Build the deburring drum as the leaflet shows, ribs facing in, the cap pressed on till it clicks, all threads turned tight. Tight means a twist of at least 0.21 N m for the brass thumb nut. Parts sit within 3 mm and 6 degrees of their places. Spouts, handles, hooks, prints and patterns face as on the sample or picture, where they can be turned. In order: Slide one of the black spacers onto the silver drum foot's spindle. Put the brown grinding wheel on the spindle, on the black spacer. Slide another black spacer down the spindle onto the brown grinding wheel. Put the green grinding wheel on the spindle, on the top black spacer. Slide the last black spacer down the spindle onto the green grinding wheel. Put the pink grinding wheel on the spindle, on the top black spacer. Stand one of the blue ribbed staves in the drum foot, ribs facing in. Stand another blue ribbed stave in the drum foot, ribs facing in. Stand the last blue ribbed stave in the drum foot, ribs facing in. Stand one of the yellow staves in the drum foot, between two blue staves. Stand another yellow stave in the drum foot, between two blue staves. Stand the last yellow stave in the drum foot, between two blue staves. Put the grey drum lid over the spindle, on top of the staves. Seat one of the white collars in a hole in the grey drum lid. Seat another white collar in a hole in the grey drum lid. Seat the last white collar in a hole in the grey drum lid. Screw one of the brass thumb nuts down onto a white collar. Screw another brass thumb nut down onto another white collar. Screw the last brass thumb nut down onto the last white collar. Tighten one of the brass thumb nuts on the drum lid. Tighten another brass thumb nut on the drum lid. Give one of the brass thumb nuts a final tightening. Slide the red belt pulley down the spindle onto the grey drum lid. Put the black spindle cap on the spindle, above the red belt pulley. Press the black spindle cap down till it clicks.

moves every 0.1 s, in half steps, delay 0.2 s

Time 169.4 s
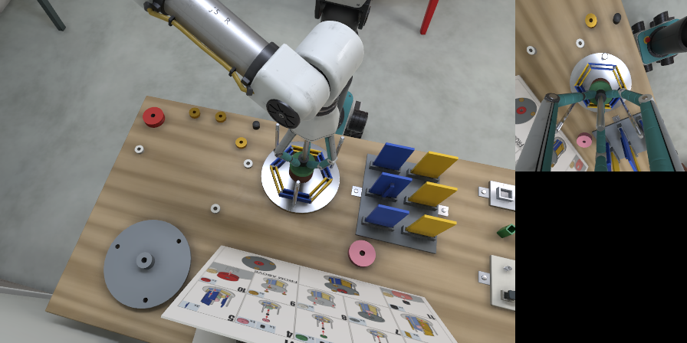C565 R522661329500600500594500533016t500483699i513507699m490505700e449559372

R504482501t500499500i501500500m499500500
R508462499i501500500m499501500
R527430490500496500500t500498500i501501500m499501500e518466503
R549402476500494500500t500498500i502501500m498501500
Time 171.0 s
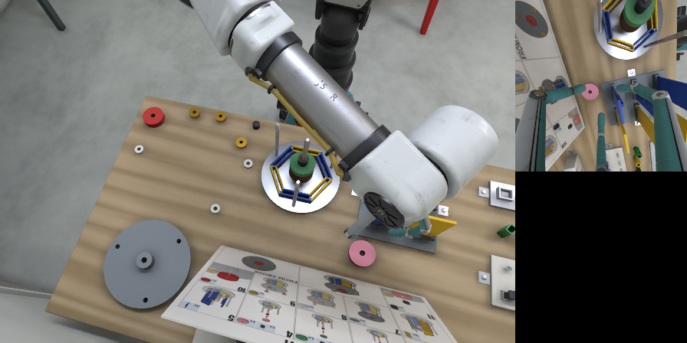C565 R550659293500600502584499555069t500459700i536521699m465521700e487571354

R500534490
hold
hold
hold
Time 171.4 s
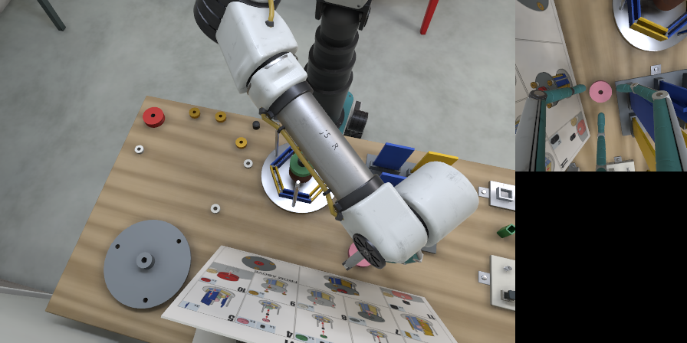C565 R551672285500600501582499558069t500459700i536521699m465521700e493581351

hold
hold
R502514501t500505500i496497500m504497500
R500528503
R500542503t500505500i496498500m505497500
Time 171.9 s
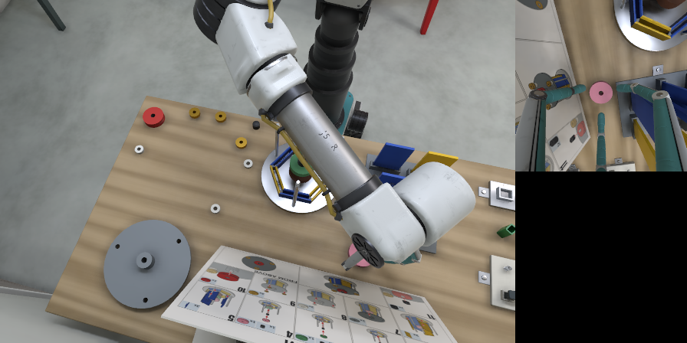C565 R550673285500600500582500558069t500459700i536521699m465521700e493581351

R502542501t500505500i495498500m505497500
R502534501t500505500i495498500m505497500
R503520502t500505500i496497500m505497500
R502508501t500506500i496497500m505497500
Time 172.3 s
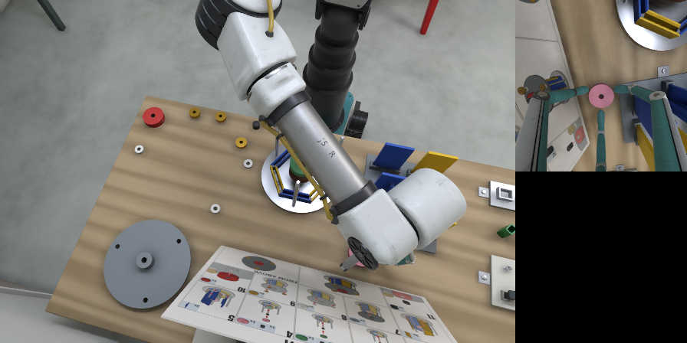C565 R550679285500600500582500557056t500465700i530518700m470517700e493585351

Rt500501500i496497500m501499500
Rt500503499i496498499m505497499
Rt500508498i491495498m511494497
Rt500510497i489494497m513493496
Rt500509498m512494497
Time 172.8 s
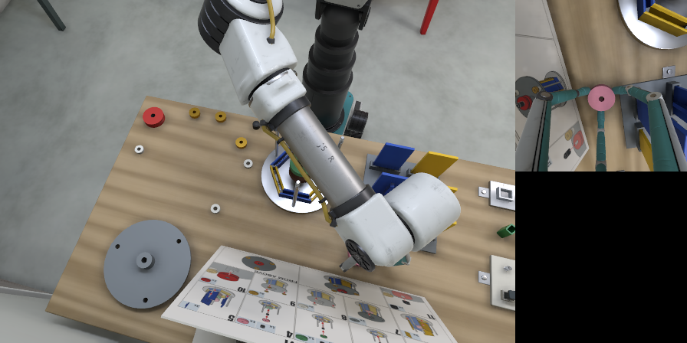C565 R550681285500600500582500558048t500470700i527515700m474515700e494586351

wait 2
R502486501
R500468503
R499432504
R497400510
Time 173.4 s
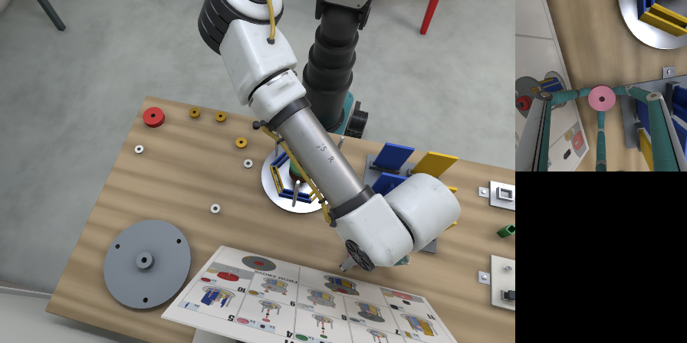C565 R550681285500600500582500558046t500471699i526515700m475514700e494586351

R485374528500504500500
R470364552500508500500e437400526
R451364575500514500500e411394537
R439370594500516500500
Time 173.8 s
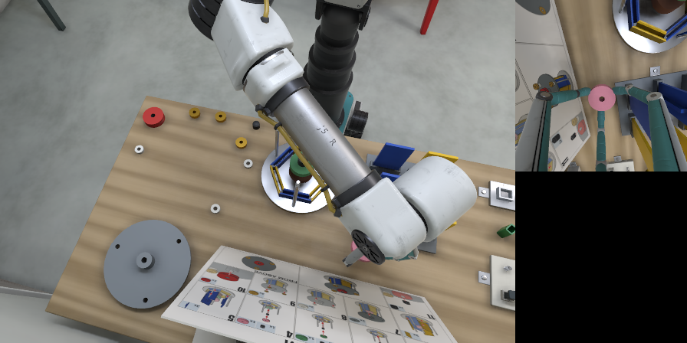C565 R550668286500600500582500557046t500471699i526515700m475514700e491578352

R434376605503518500500
R432380608503520500500
R427390615503520500500
R426406619502522501500
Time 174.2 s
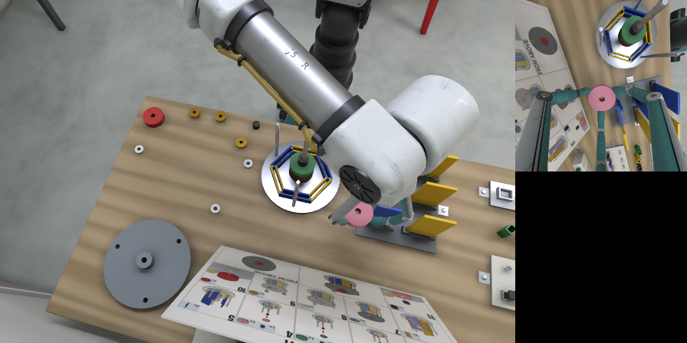C565 R541647299500600499586500550046t500471699i526515700m475515700e475560359

R426444619502520501500
R430482610502520501500
R446516585503514500500
R466530557503510500500e454504533
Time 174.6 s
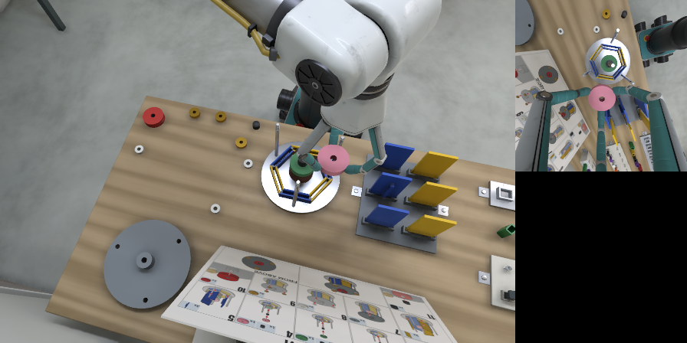C565 R529631318500600499592500540046t500471699i526515700m475514700e458548372

R486526529
R498516513
R502504504502502501500
hold
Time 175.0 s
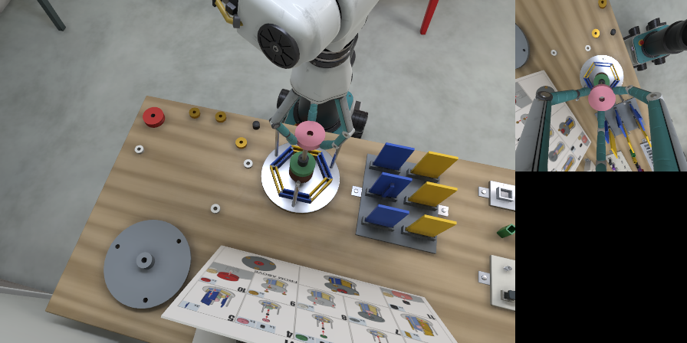C565 R521635329501600500594499534046t500471699i526515700m475515700e448548379

R502498501
hold
hold
hold
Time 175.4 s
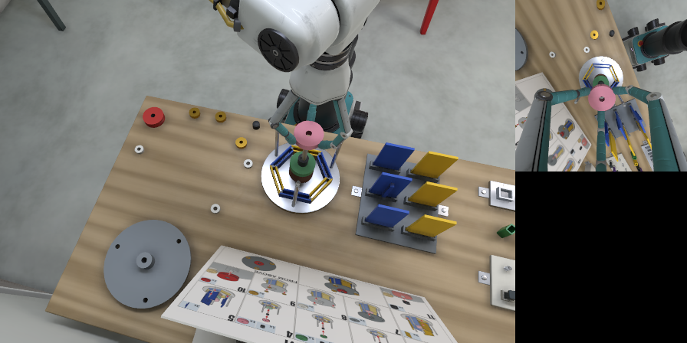C565 R521636330500600500594500533046t500471699i526515700m475514700e449548379

R503500500
R501502498
R501506498
R503508500
R502510501
R503512502
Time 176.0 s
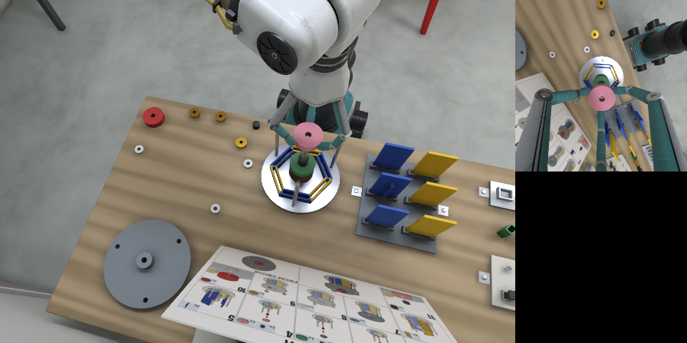C565 R521636329500600500594500533046t500471699i526515700m475514700e448548379

R503512502
Rt500507499i488494497m512495497
hold
hold
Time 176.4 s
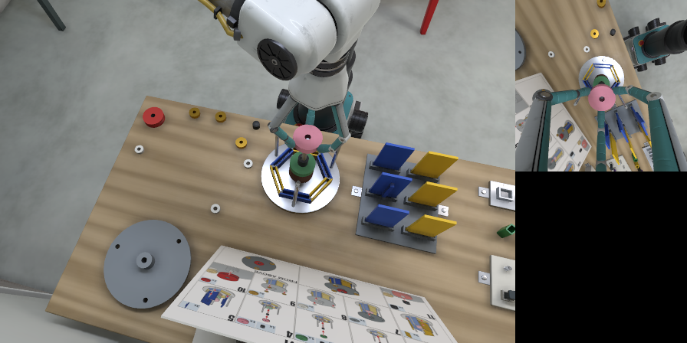C565 R521639329500600500594500533046t500471699i526515700m475515700e448549378

hold
R502514501
R502532501
R502562501
R503582500
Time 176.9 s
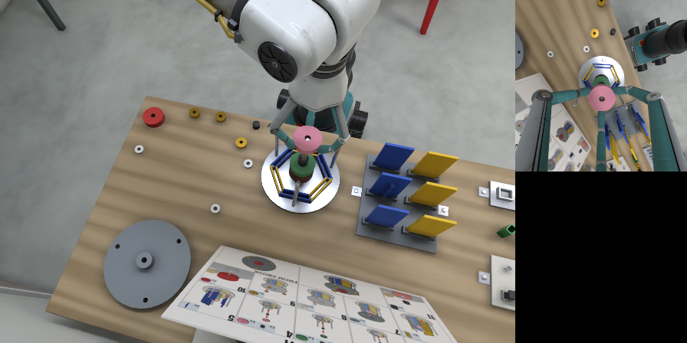C565 R521640330500600500594500533046t500471699i526515700m475515700e448549378

R503582502
R503568502
R503542502
R503522502
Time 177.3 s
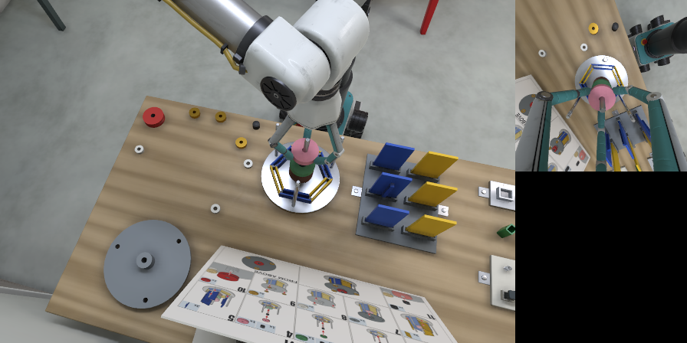C565 R521652329500600501594500533046t500471699i526516700m475515700e448555375

hold
R502502501
hold
hold
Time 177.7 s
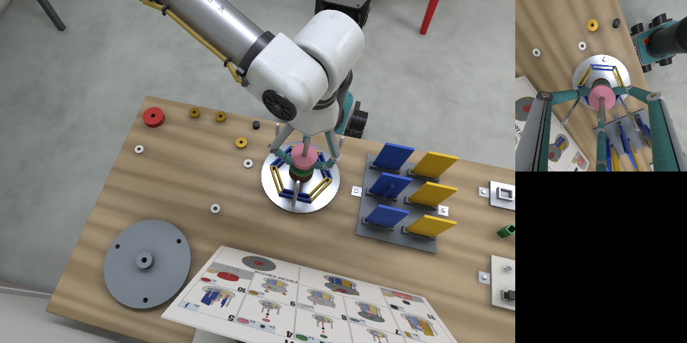C565 R521657330500600500594500533046t500471699i526516700m475515700e448557374

Rt500503499i494497498m506497498
R503496500t500499500i500500501m500500501
R503492500i501500500m499500500
R502486501t500499500i501501500m499501500
R503474502t500498500i501501499m498501499
R507458500t500497500i502501500
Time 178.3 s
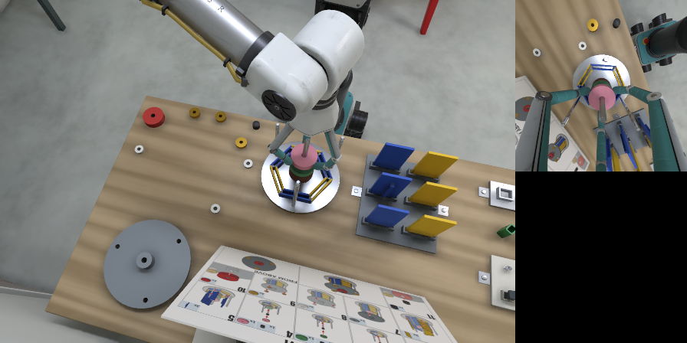C565 R521656329500600500594500533050t500469699i528516700m473515700e448557374

R529428494t500494500i504502500m495503500
R558406485500502500500
R598408474500504500500e577456472
R631428466500506500500
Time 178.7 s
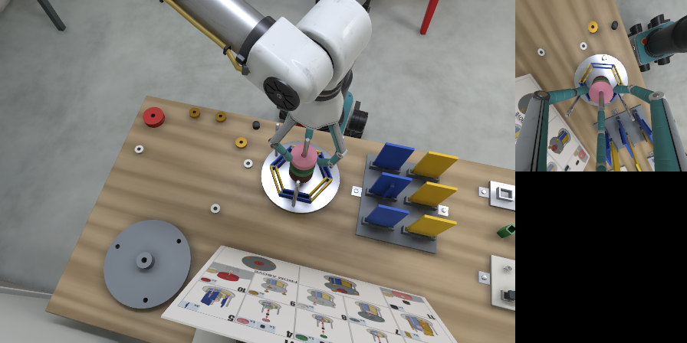C565 R522649329500600500594499533058t500464699i531518700m470518700e449555375

R653458460500506500500
R660480456500506500500
R659498457500506500500
R647508461
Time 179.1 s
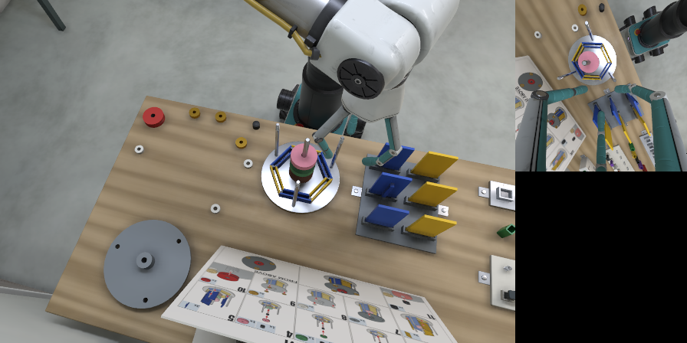C565 R542638323500600501595500530061t500463699i532519700m468519700e464549369

R618520469498504499500
R581528480
R544524490
R520512497498502499500
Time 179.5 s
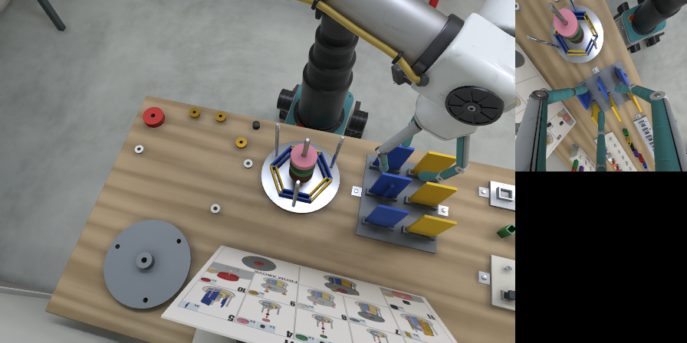C565 R565640317500600501596500528061t500463699i532519700m468519700e487551360

hold
hold
hold
hold
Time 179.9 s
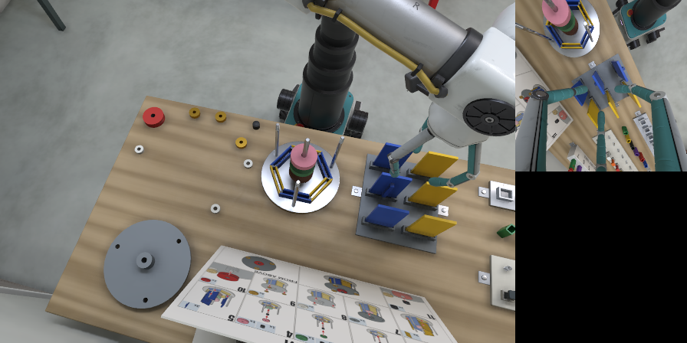C565 R568642316500600501596500527061t500463699i532519700m468519700e491554358

hold
R499498502
hold
hold
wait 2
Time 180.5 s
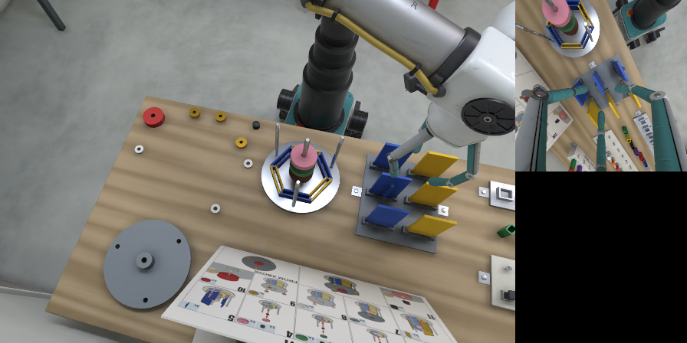C565 R568642316500600501596499527061t500463699i532519700m468519700e491554358

R502522501
R503546500
R502570501
R503578500
R503566502
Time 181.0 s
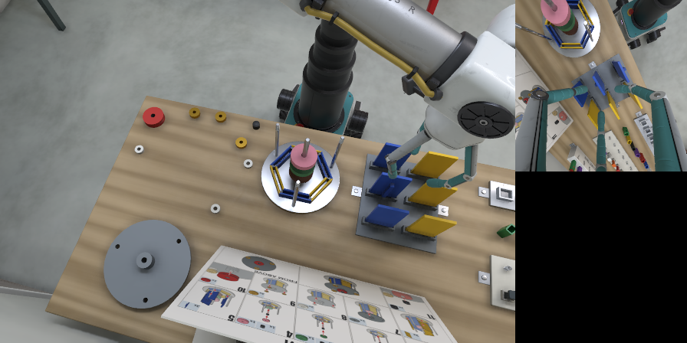C565 R568645316500600500596499527061t500463699i532519700m468519700e491555358

R503550502
R503528502
hold
hold
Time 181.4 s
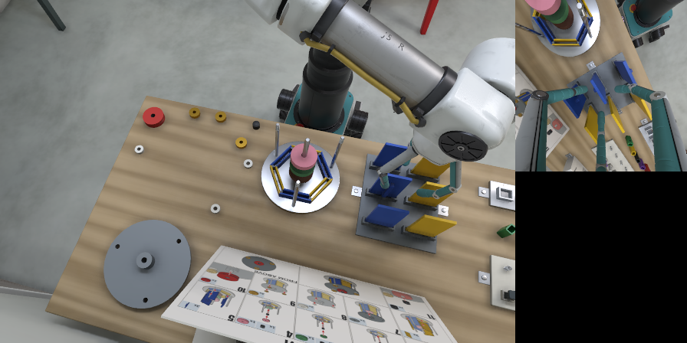C565 R568656316500600501596499527061t500463699i532519700m468519700e492560356

hold
hold
Rt500505501i495497501m506496501
Ri489493498
Rt500506501i489493498m507496501
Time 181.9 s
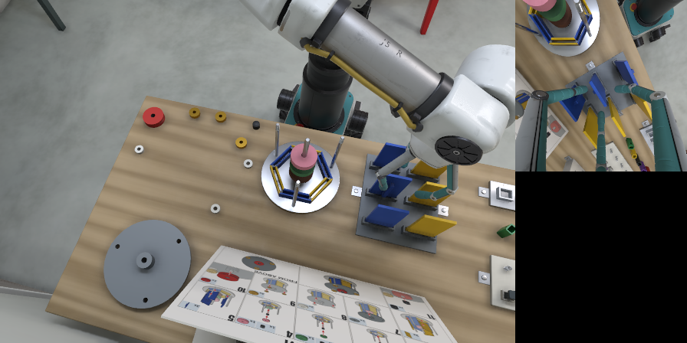C565 R568658316500600501596499527061t500463699i532519700m468519700e492561356

Rt500507500i489493497m507496500
Rt500508500i490495498m508495500
Rt500508500i491495498m508495499
Rt500508500i492495498m508495499
